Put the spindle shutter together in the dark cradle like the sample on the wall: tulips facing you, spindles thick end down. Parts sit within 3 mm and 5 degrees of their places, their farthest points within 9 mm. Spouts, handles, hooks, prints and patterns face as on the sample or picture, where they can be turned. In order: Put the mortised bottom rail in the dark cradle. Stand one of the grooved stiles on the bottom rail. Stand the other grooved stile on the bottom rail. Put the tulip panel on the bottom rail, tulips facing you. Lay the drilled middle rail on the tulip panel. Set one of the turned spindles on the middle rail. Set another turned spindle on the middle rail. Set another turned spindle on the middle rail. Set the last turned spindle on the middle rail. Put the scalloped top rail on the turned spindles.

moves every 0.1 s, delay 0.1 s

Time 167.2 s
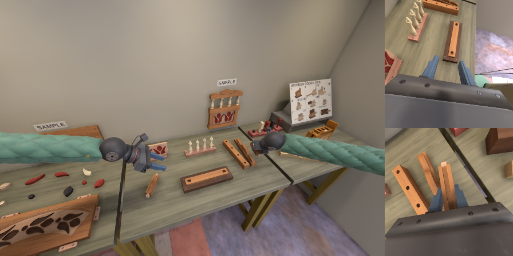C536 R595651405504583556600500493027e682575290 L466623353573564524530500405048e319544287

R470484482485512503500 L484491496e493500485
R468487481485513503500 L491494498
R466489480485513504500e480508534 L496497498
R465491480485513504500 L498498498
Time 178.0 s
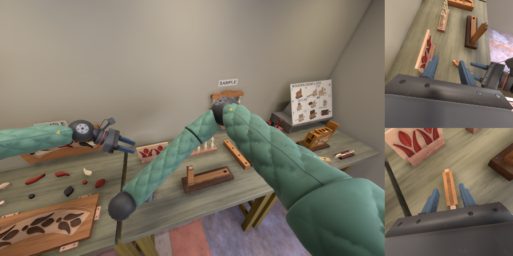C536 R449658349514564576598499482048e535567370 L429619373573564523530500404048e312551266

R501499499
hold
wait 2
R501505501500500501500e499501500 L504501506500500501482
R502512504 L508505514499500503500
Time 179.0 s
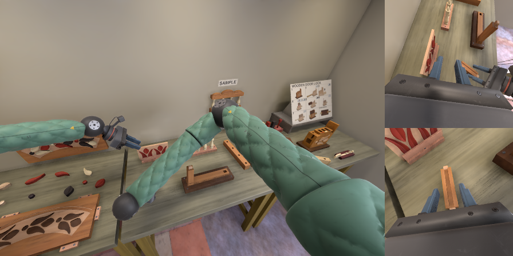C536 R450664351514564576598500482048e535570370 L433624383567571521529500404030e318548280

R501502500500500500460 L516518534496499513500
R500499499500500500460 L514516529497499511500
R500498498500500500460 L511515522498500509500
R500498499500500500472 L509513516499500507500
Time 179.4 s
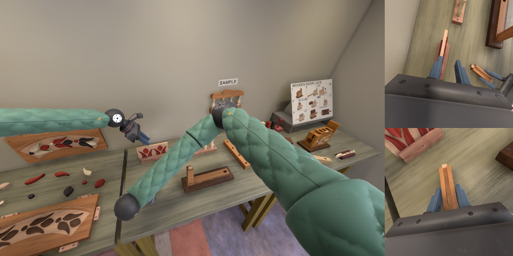C537 R449666351514564575598500482028e534571369 L439632398553583516530499404030e331541301

L507510509
R501497499 L505507504
R502490499
R501481499500499501500
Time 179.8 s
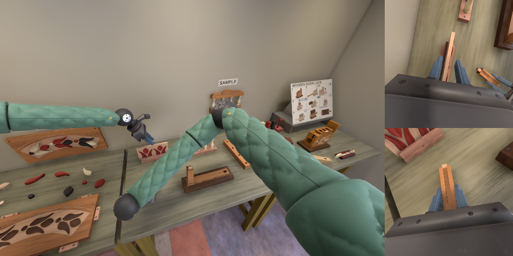C537 R449666351514564575598499482027e534571369 L442637403548587515529500404030e337541308

R501468499497496501500e514476505
R502459498494492500500e521467506 L502498499
R502456498491488501500e530463506
R502460498489486501500e536466505 Le503507505
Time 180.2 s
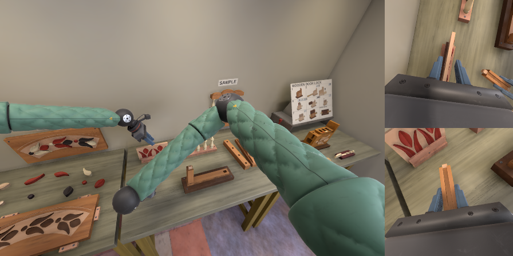C537 R449654351509567573599499488027e539561371 L442637403548586515530500404030e337541308

R503461499488484500500e539465503
R504463498488484499500
R506464498488484499500
R508463499488484499500
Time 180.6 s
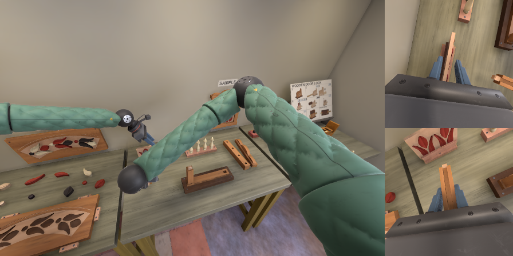C537 R450637351493580559599499513027e559544372 L442638403548586515530500404030e337542308

R511464499488484498500e545473496
R514465499488484496500e542474494
R517467500488484495500e540477492
R521469501488484495500e544482491
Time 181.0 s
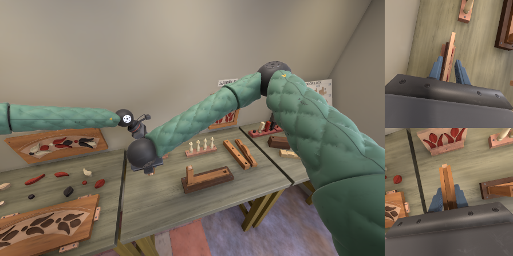C537 R454624350485589544594499533027e572534371 L442638403548586515530500404030e336542308

R525471502489485495500e543484490
R528476502490485494500e540489490
R531480503490485493500e538494490 L501499499
R535485504490484493500e539498489
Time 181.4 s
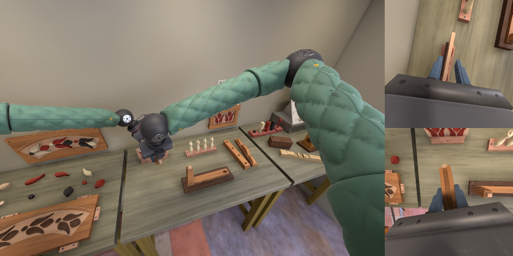C537 R463612351484595526584499554027e589526366 L442638403548586515530500404030e336542308

R538490505490484492500e535500489
R540494505491484491500e531502490 Le505502506
R539497505492484491500e526504491
R539498506492484490500
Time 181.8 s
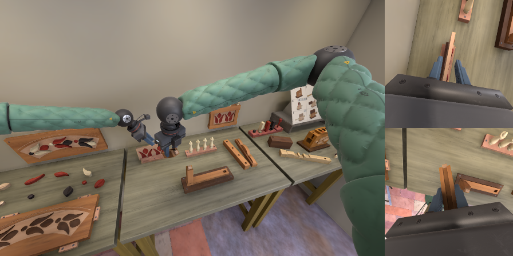C537 R480608354492599507568500574027e608524360 L442638403548586515530500404030e336541308

R541499506493484489500
R541498506493484489500
R541499506494484489500
R541499507494484489500e513500494
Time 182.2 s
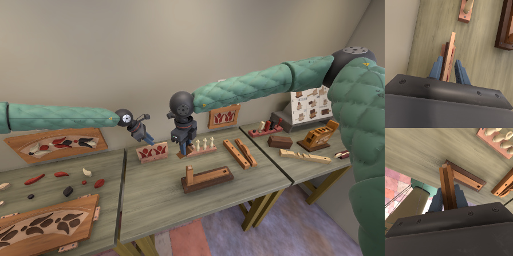C537 R495608357505600498551500586027e615524357 L441637403548586515530500404030e336541308

R542499508495484488500e511497494
R541498508497484488500e508498495
R542501508497484487500e510499495
R540503508497484488500e507500496
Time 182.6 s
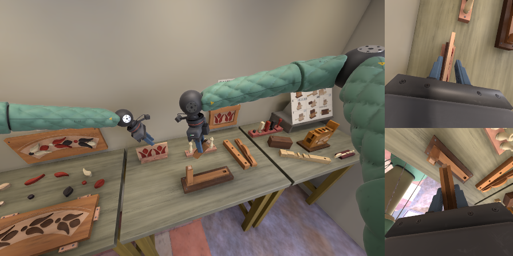C537 R514608361524597494527499596027e622522353 L441638403548586515530500404030e336541308

R540508509498484487500e507501497
R538511509500484487500e504503499
R535516508500485487500e499506502
R532521508500484487500e497506504
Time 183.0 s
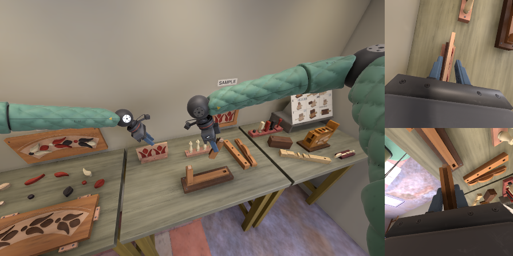C537 R528611364540591498506499600027e625522351 L441638403548586515530500404030e336541308

R527525507501484488500e491509507
R522529506502484488500e487510510
R517535505503485489500e485514512
R513539504502487491500e481518514
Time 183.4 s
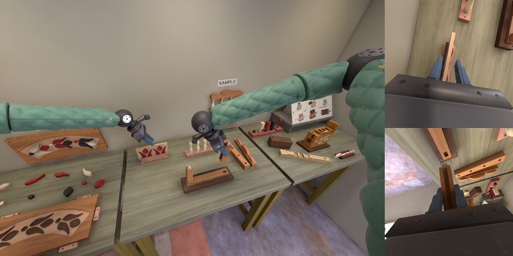C537 R540622368556583510483500599027e624525353 L441638403548586515530500404030e336541308

R508535502501492494500
R504528501501496497500
R502519499
R501510499
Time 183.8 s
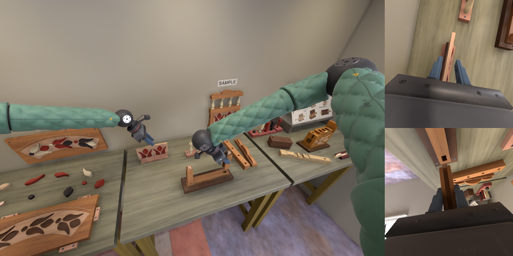C537 R544638369562576519470500596027e618531357 L441638403548586515530500404030e336541308

hold
hold
hold
R500499499
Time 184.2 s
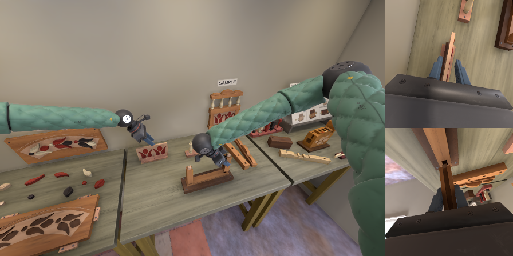C537 R544641369561576520470500595027e618533358 L441638403548586515530500404030e336541308

R500500499500501500500
R500502499
R500503499500501501500
R500504499
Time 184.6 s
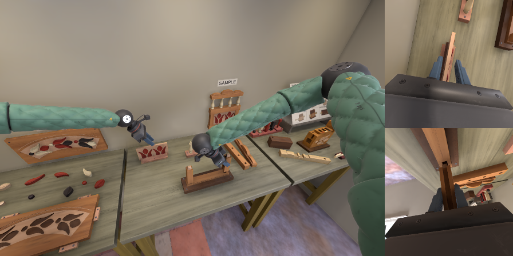C537 R543641369562576519471500596027e618534358 L441638403548586515530500404030e336541308

R501504499
R501505499
R501505499
R500505499
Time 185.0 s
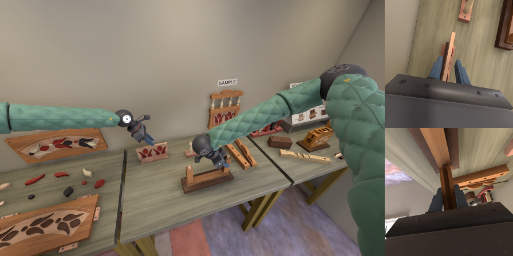C537 R543644369562577519471499596027e617535358 L441638403548586515530500404030e336541308

R500506498
R501506498
R501507498
R501507499
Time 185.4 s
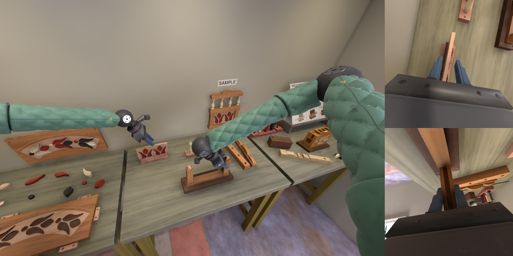C537 R543646369562576519471499596027e616537359 L441638403548586515530500404030e336541308

R501506499
R501508498
R501509498
R501499500500500500500
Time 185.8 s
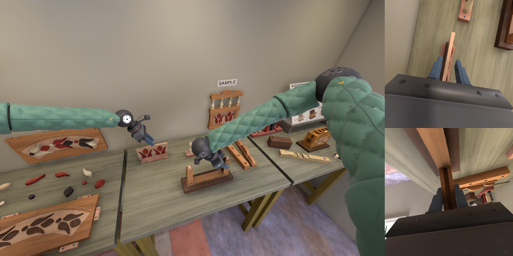C536 R543646370563576519471500596027e616538360 L441638404548586515530500404030e336541309

R501500499500500502500
R501500499500500502500
hold
hold
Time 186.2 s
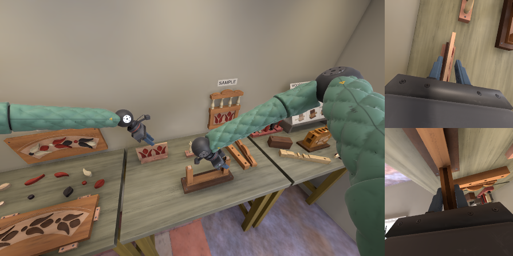C537 R543646370562576519471500596027e616537359 L441638403548586515530500404030e336541308

hold
R501500498499500502500 L503505499
R501500498498499502515 L505512500
L507516500
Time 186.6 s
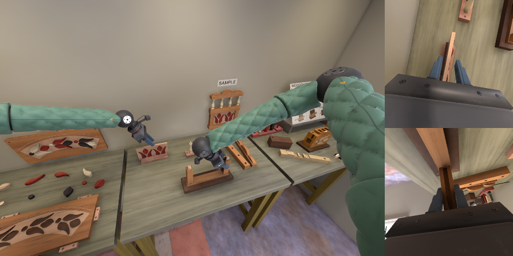C537 R544646370561577519471500596027e617537359 L442641403548587515530500404030e337542309

L507515500
L505512499
R501497499 L503507499500500500470
R499491498501501500500 L502502499
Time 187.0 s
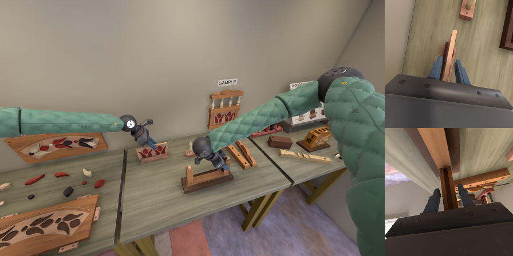C537 R543647369561577518471501596042e617537358 L444646403548587515530500404030e338545311

R497483497
R495473497
R494466498
R496468499500502501500
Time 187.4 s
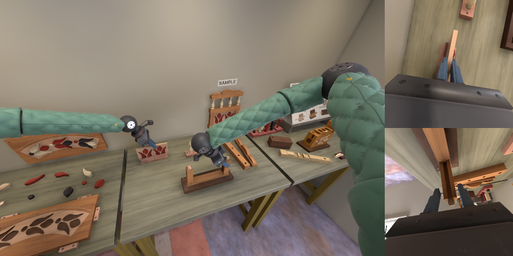C537 R542638369561577519471500596042e618534358 L444647403548586515530500405008e338545311

R500473501499505504512 L500497499
R505479505498508507500e519493489 L501492499
R508483508498511510500 L501485499
R511488509498513512500 L502477499e503491502
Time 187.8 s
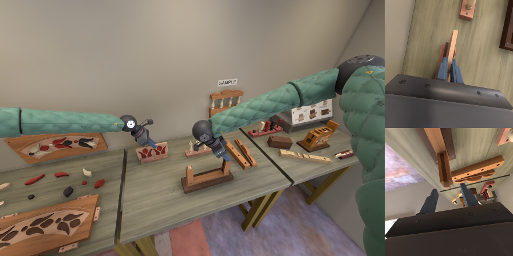C537 R542627371555583511482500598054e626528352 L444644403548586515530500404008e338544311

R513491510498514513500 L504471498e503489502
R513493512498514514500 L511468494
R513495512499514513500 L518468490
R513498513500514513500 L527471485
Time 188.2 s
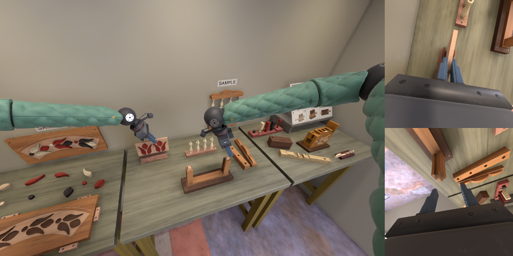C537 R547625376539592498502501600054e640531343 L448633402548586515530500405008e338537310

R513498514501514513500 L535470482
R514499514502514513500 L541472479e520480516
R514499513503514513500 L544474477
R513499514504514513500 L546476476
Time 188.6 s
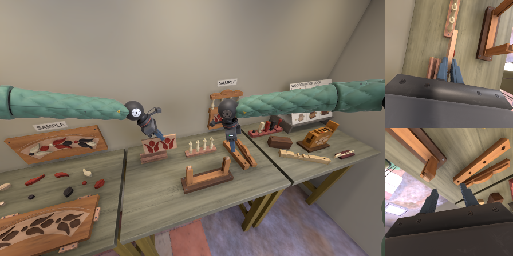C537 R552625381523597495520501598054e650535336 L462622395548587515530500405008e342530312

R512500515504514513500 L548476475
R512502515505514513500e518511483 L547478475e529480520
R512504515506514512500 L547478475
R512505515506514512500 L546478475
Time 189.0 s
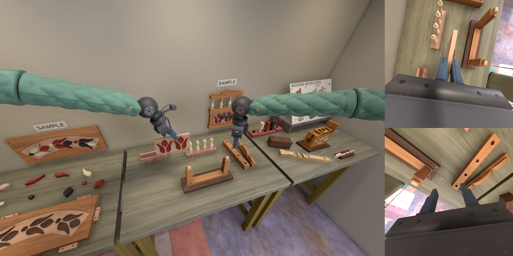C537 R557626388503600498540501592054e660540327 L481614385548587515530500405008e351520319

R511507515506514512500 L546478475
R510508514507514511500 L546479475e536480518
R508510513508514511500 L545480475e538479517
R508513513509514511500 L545482475e540482517
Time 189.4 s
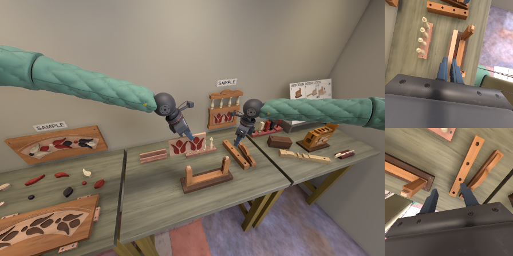C537 R562630395487599508558501582054e667545318 L501605375548587515530500405008e364509325

R507515512509514510500 L545485476
R505516511509514509500 L540492479
R504516510510514509500 L532499482
R503517510511514509500 L521507487
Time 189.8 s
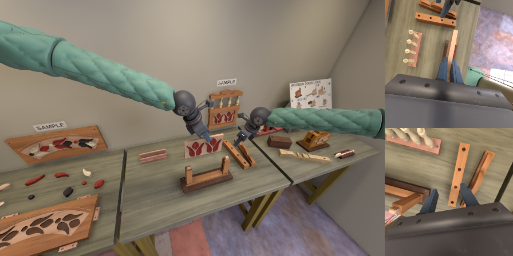C537 R564636401476594524573501568054e672551311 L519601367548587515530500405008e379499331

R503518509511514508500 L512512491e520505512
R503517507511513507500 L504512496
R502518506511513507500 L500508498
R502519505511514506500e499514501
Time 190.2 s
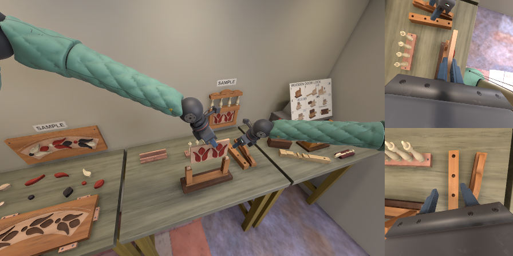C537 R566645405473586544585501552054e675556306 L524606364548587515530500404008e387499334

R501518505511513505500 L499500498
R500518504509510504500
R500518502506506503500
R500513501503503502500
